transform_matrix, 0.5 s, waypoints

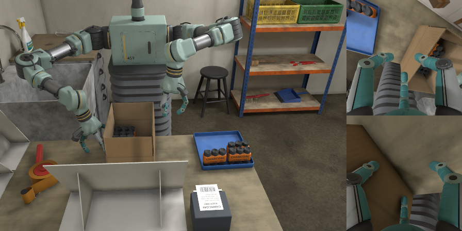R 487 -171 899, 1 31 -95, -88 -45 -16, 119, tips 0 -68 146, 58 34 147, -59 34 147. L 525 123 1089, 3 -10 -99, 80 -60 9, 53, tips 0 34 147, 30 -17 147, -30 -17 147. Base. Camera 1539 58 1695, -85 7 -53, 7 100 0
right matrix: 0.478 -0.878 0.011 0.487 -0.837 -0.452 0.310 -0.171 -0.267 -0.157 -0.951 0.899; gripper: 0.119; thumb: 0.000 -0.068 0.146; index: 0.058 0.034 0.147; middle: -0.059 0.034 0.147
left matrix: 0.604 0.796 0.031 0.525 0.794 -0.599 -0.104 0.123 -0.065 0.087 -0.994 1.089; gripper: 0.053; thumb: 0.000 0.034 0.147; index: 0.030 -0.017 0.147; middle: -0.030 -0.017 0.147
base: 0.000 0.000 0.000

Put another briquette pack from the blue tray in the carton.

right matrix: 0.481 -0.877 0.010 0.487 -0.836 -0.455 0.308 -0.170 -0.266 -0.156 -0.951 0.900; gripper: 0.120; thumb: 0.000 -0.069 0.147; index: 0.059 0.034 0.147; middle: -0.060 0.034 0.147
left matrix: 0.665 0.747 0.010 0.526 0.747 -0.664 -0.043 0.284 -0.025 0.036 -0.999 1.079; index: 0.031 -0.018 0.147; middle: -0.030 -0.018 0.147
